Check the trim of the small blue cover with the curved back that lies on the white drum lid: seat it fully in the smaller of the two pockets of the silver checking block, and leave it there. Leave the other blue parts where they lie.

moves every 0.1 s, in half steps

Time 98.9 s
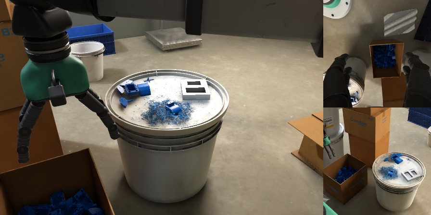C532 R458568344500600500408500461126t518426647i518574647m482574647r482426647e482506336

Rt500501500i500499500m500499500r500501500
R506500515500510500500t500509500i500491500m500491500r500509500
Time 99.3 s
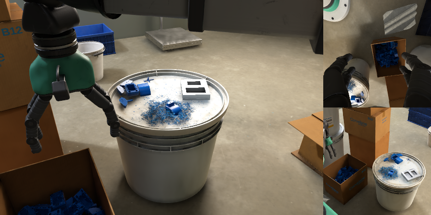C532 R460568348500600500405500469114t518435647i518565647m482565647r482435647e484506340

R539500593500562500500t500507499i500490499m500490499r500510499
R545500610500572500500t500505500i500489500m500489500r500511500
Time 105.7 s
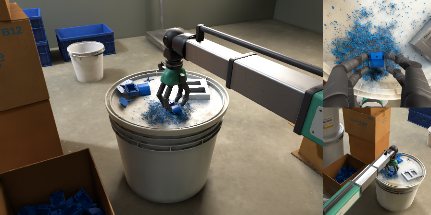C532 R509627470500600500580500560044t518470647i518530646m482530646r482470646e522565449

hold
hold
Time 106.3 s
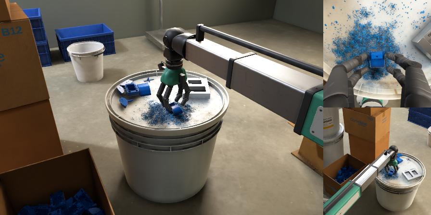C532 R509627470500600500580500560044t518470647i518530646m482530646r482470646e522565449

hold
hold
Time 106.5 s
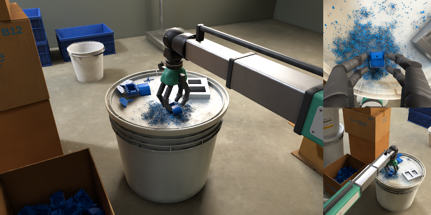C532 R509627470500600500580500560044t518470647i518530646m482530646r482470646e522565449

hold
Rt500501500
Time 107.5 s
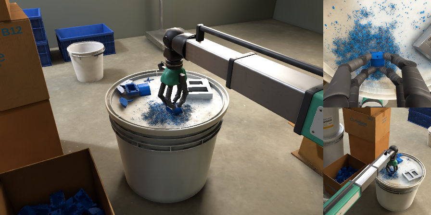C532 R509627470500600500580500560023t518482646i518520647m482512646r482488646e522565449

Rt500524490i500466484m500474485r500526485
Rt500524489i500465483
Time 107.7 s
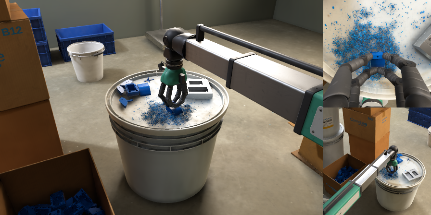C532 R509627470500600500580500560020t518484646i518519646m482505642r482495642e522565449

hold
hold
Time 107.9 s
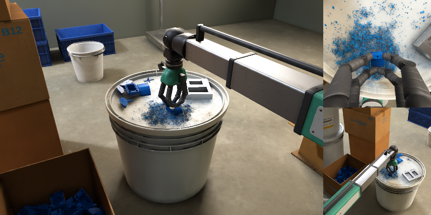C532 R509627470500600500580500560020t518484646i518519646m482505642r482495642e522565449

hold
R500494500
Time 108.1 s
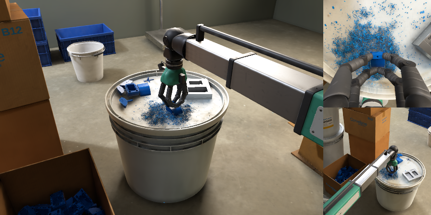C532 R509627470500600500580500560020t518484646i518519646m482505642r482495642e522565449

R500482500e500482500
R500466500e500468500
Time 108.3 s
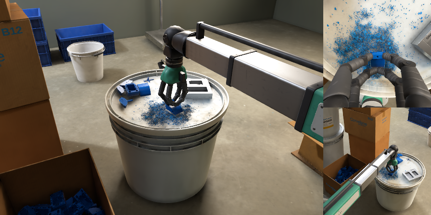C532 R509624470500600500580500560020t518484646i518519646m482505642r482495642e522563449

R500458500e500458500
R500460500e500462500
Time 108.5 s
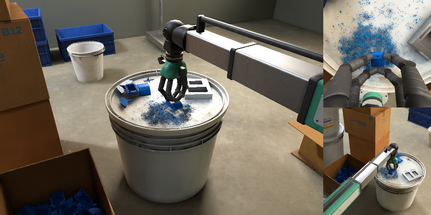C532 R509620470500600500580500560020t518484646i518519646m482505642r482495642e522559449

R500474500e500474500
hold
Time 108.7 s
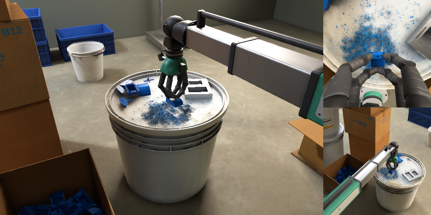C532 R509617470500600500580500560020t518484646i518519646m482505642r482495642e522556449

hold
hold
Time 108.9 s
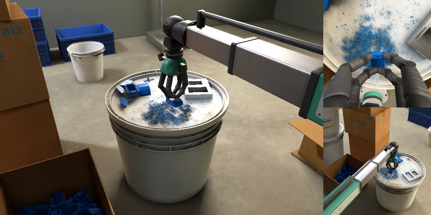C532 R509617470500600500580500560020t518484646i518519646m482505642r482495642e522556449

hold
hold
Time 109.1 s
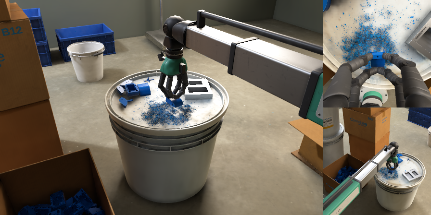C532 R509617470500600500580500560020t518484646i518519646m482505642r482495642e522556449

hold
hold
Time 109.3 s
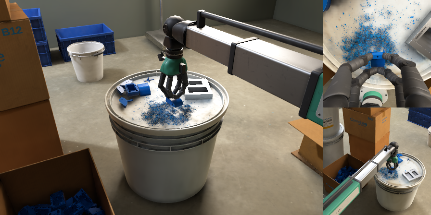C532 R509617470500600500580500560020t518484646i518519646m482505642r482495642e522556449

hold
hold
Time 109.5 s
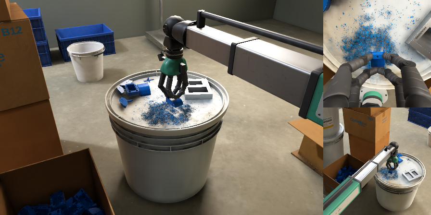C532 R509617470500600500580500560020t518484646i518519646m482505642r482495642e522556449

hold
hold
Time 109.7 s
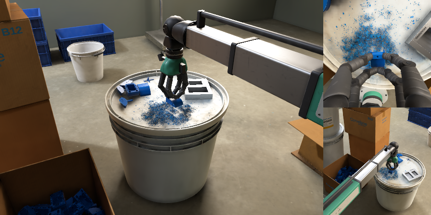C532 R509617470500600500580500560020t518484646i518519646m482505642r482495642e522556449

hold
hold
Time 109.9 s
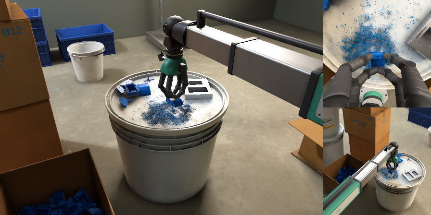C532 R509617470500600500580500560020t518484646i518519646m482505642r482495642e522556449

hold
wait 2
R511500519500490500500
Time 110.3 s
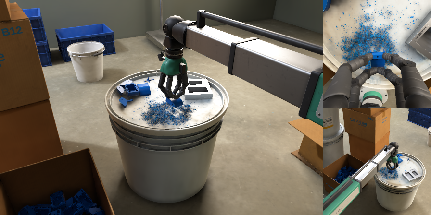C532 R509617470500600500580500560020t518484646i518519646m482505642r482495642e522556449

R523500542502476501500
R537500566500462503500
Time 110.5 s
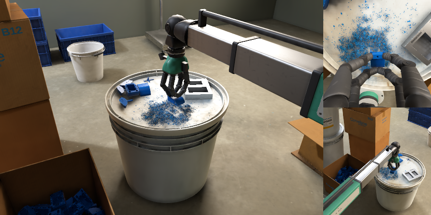C532 R511617473500600500577500564020t518484646i518519646m482505642r482495642e524556453

R545500582499452504500
R550500594499446504500
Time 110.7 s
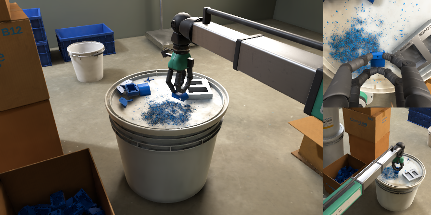C532 R516617484498600500562502579020t518484646i518519646m482505642r482495642e529556462

R553500597501442506500
R554500599499440504500
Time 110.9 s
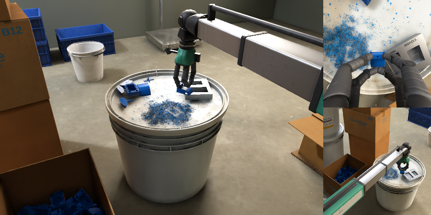C532 R522617494496600499543503590020t518484646i518519646m482505642r482495642e535556472

R553500597499442504500
R548500587499448504500
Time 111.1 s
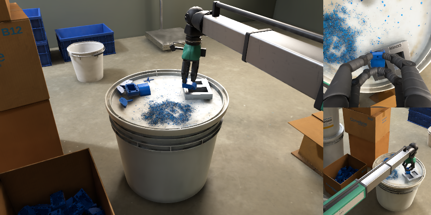C532 R528617505495600497522504597020t518484646i518519646m482505642r482495642e540556484

R541500574500456503500
R529500554499468502500
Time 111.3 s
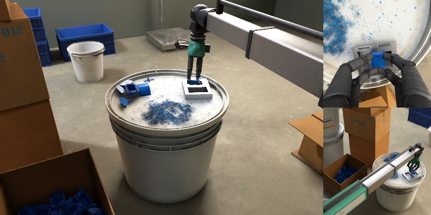C532 R531617512494600496509504600020t518484646i518519646m482505642r482495642e545556492

R519500533499480502500
R506500515500490500500
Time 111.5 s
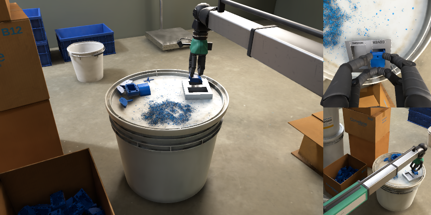C532 R535617517493600495497505600020t518484646i518519646m482505642r482495642e547556497

R502500504
hold
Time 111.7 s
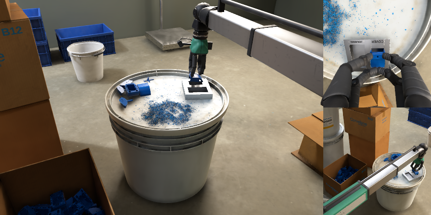C532 R535617518494600495495505600020t518484646i518519646m482505642r482495642e547556498

hold
hold
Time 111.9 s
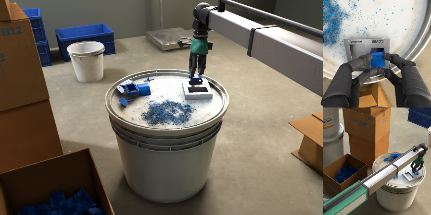C532 R535617518494600495495505600020t518484646i518519646m482505642r482495642e547556498

R497500497
R495500493500500503500
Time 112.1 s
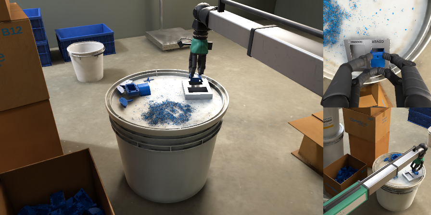C532 R535617518494600495496505600020t518484646i518519646m482505642r482495642e547556497

hold
hold
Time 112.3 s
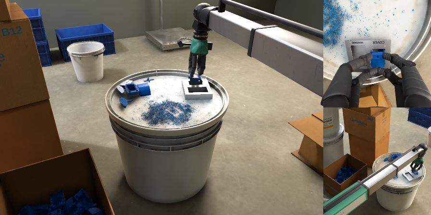C532 R534617517493600495495505600020t518484646i518519646m482505642r482495642e547556497

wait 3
R500504500
R500514500e498514499
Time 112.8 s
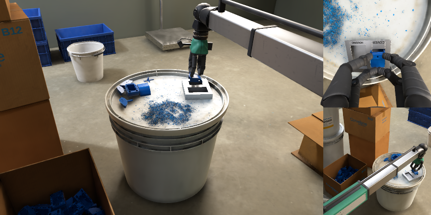C532 R534617517493600495495505600020t518484646i518519646m482505642r482495642e547556497

R500520500e498520499
R500516500e498516499
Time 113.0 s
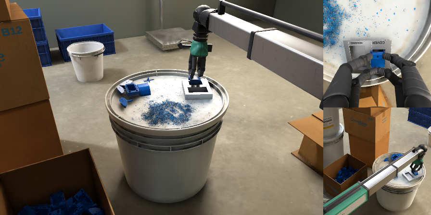C532 R534619517493600495495505600020t518484646i518519646m482505642r482495642e547558497

hold
hold
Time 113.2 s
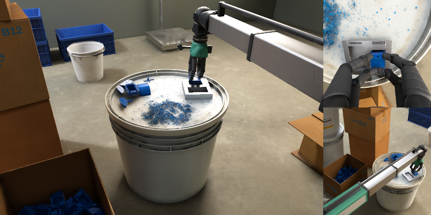C532 R534620517493600495495505600020t518484646i518519646m482505642r482495642e547559497

hold
R502500504
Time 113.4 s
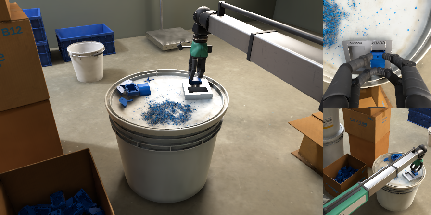C532 R534620517493600495495505600020t518484646i518519646m482505642r482495642e547559497

R502500507
hold
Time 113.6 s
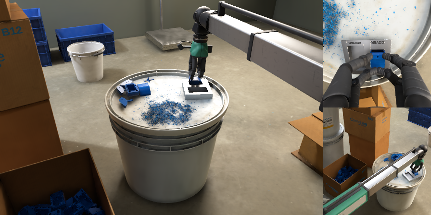C532 R535620518493600495495505600020t518484646i518519646m482505642r482495642e547559497

R502500501
hold
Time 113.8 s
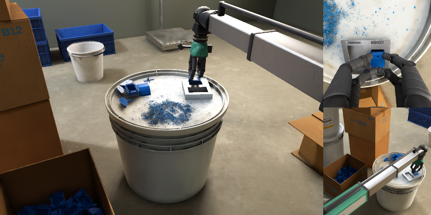C532 R535620518493600495495505600020t518484646i518519646m482505642r482495642e547559498

hold
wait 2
R500502500
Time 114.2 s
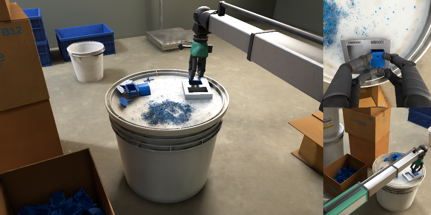C532 R535620518493600495495505600020t518484646i518519646m482505642r482495642e547559498

R500504500
R500506500
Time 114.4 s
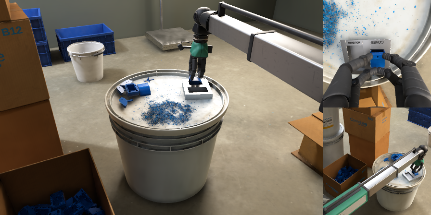C532 R535621518493600495495505600020t518484646i518519646m482505642r482495642e547559498

R500506500
R500508500
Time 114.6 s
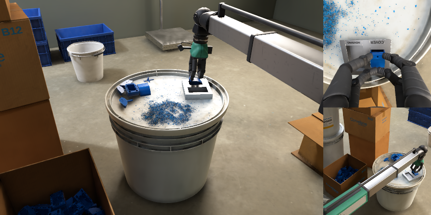C532 R535621518493600495495505600020t518484646i518519646m482505642r482495642e547560498

R500508500
R500508500
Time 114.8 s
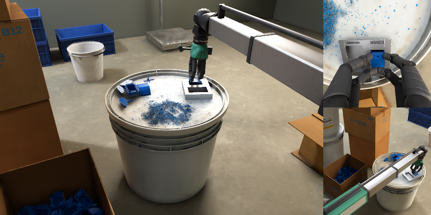C532 R535622518493600495495505600020t518484646i518519646m482505642r482495642e547561498

R500508500
R500510500
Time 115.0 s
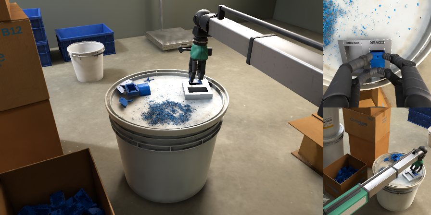C532 R535623518493600495495505600020t518484646i518519646m482505642r482495642e547562497

R500508500
R500506500
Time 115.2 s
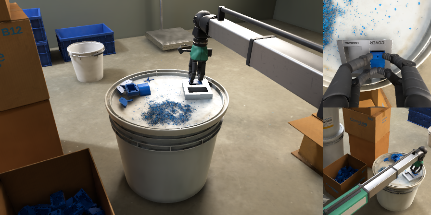C532 R535624518493600495495505600020t518484646i518519646m482505642r482495642e547563497

R500504500
hold
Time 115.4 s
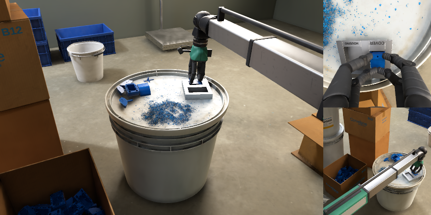C532 R535624518493600495495505600020t519484646i518519646m482505642r482495642e547563497

R502502501
hold
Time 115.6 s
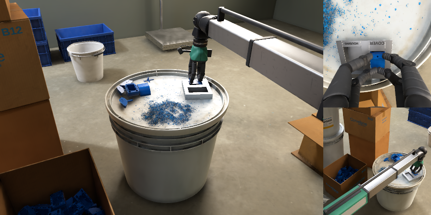C532 R534625518493600495495505600020t519484646i518519646m482505642r482495642e547563497

hold
hold
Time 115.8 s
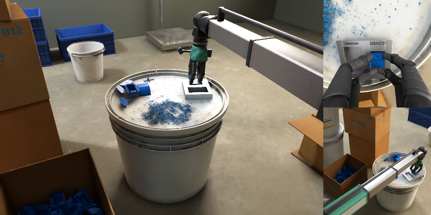C532 R535625518493600495495505600020t519484646i518519646m482505642r482495642e547564497

R498502499506500489500t500516493i500477490m500487493r500513493
R495502496511500483500t500504499i500494499m500497499r500503499
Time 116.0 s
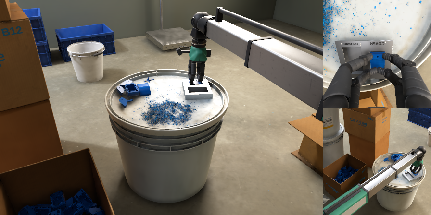C532 R534625518498600498495502600020t519483647i518519646m482505642r482495642e545563496

R495500496510500488500t500499500i500501500m500501500r500499500
Rt500498500i500502500m500502500r500498500
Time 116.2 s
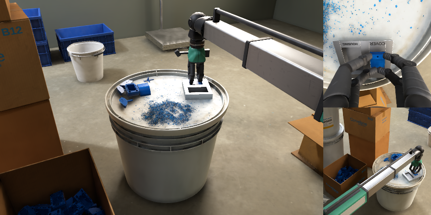C532 R534625518501600501496499600023t519482647i518521647m482507643r482493643e542563494

Rt500497500i500503500m500503500r500497500
R500500500t500495500i500504500m500507501r500493501
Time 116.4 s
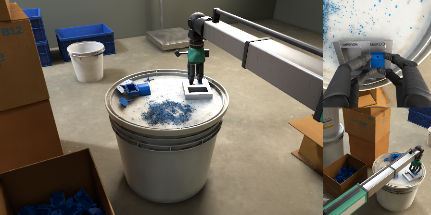C532 R534625518501600501496499600027t519480647i518523647m482509643r482491643e542564493

Rt500489500i500510500m500517503r500483503
Rt500492500i500507500m500517503r500483503
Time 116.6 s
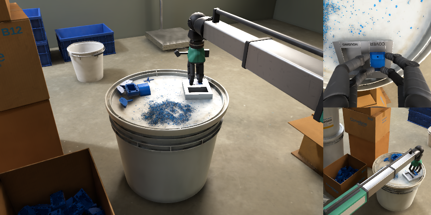C532 R534625518501600501496499600039t519473647i518528647m482518645r482482645e542564493

Ri500503500m500513502r500487502
Rm500507501r500493501
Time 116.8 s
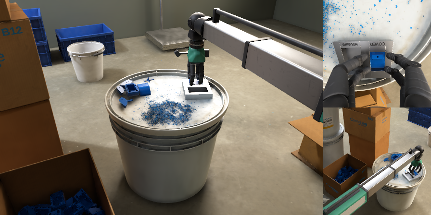C532 R534625518501600501496499600043t519471647i518530647m482526646r482474646e542564494

Rm500504501r500496501
hold
hold
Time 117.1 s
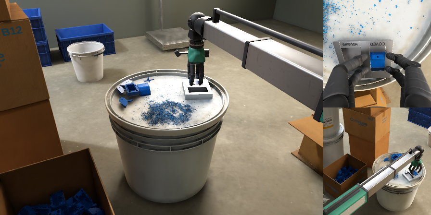C532 R534625518501600501496499600042t519471647i518529647m482528647r482472647e542563494

R500496500
R500486500e500486503
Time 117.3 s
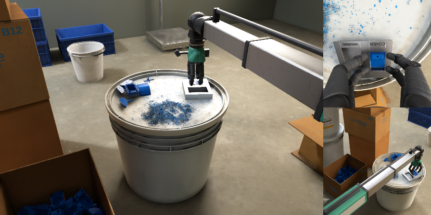C532 R534624518501600501496499600042t519471647i518529647m482528647r482472647e542563494

R500470500e500470503
R500456500e500460503
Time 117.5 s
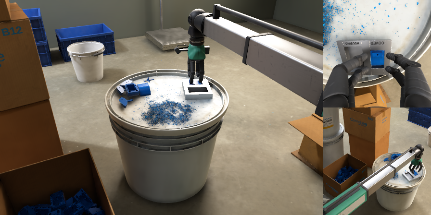C532 R534621518501600501496499600042t519471647i518529647m482528647r482472647e542560494

R500446500e500456503
R500442500e500456503
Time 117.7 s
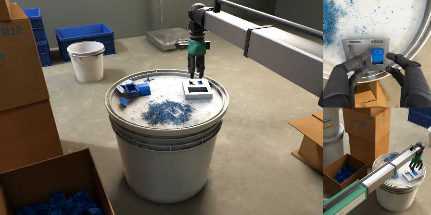C532 R534617518501600501496499600042t519471647i518529647m482528647r482472647e542555494

R500442500e500456503
R500442500e500456503
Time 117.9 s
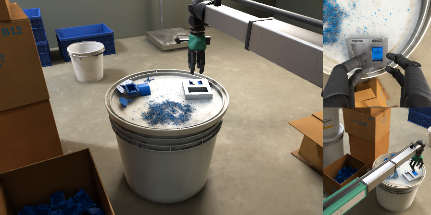C532 R534612518501600501496499600042t519471647i518529647m482528647r482472647e542550494

R500444500e500456503
R500444500e500456503
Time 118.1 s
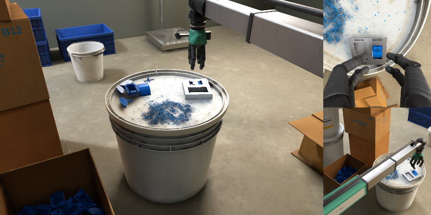C532 R534605518501600501496499600042t519471647i518529647m482528647r482472647e542545494

R500446500e500456503
R500452500e500456503
